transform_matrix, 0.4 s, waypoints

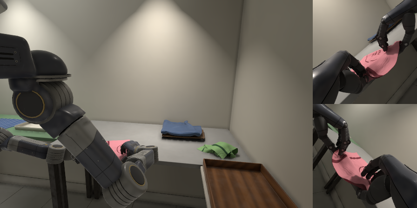R 521 -162 791, 31 52 -80, 41 69 60, 31, tips 15 24 124, 21 69 125, 4 71 125, -13 68 122, -28 70 109. L 470 -45 790, 58 -14 -80, -78 19 -60, 0, tips 13 -48 121, 16 -59 125, 4 -58 125, -13 -52 121, -28 -54 109. Base. Camera -215 -632 1259, 91 36 -21, 37 -93 2
right matrix: -0.860 0.408 0.305 0.521 0.510 0.688 0.517 -0.162 0.001 0.600 -0.800 0.791; gripper: 0.031; thumb: 0.015 0.024 0.124; index: 0.021 0.069 0.125; middle: 0.004 0.071 0.125; ring: -0.013 0.068 0.122; little: -0.028 0.070 0.109
left matrix: -0.237 -0.776 0.584 0.470 -0.971 0.188 -0.144 -0.045 0.002 -0.602 -0.799 0.790; gripper: 0.000; thumb: 0.013 -0.048 0.121; index: 0.016 -0.059 0.125; middle: 0.004 -0.058 0.125; ring: -0.013 -0.052 0.121; little: -0.028 -0.054 0.109
base: 0.000 0.000 0.000

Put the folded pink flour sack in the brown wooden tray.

right matrix: -0.860 0.408 0.306 0.519 0.510 0.688 0.517 -0.165 0.001 0.601 -0.800 0.792; gripper: 0.000; thumb: 0.018 0.056 0.113; index: 0.020 0.052 0.120; middle: 0.004 0.060 0.122; ring: -0.013 0.063 0.122; little: -0.028 0.065 0.109
left matrix: -0.238 -0.776 0.584 0.470 -0.971 0.189 -0.145 -0.045 0.002 -0.602 -0.799 0.790; thumb: 0.019 -0.072 0.106; index: 0.020 -0.038 0.116; middle: 0.005 -0.048 0.121; little: -0.027 -0.055 0.109
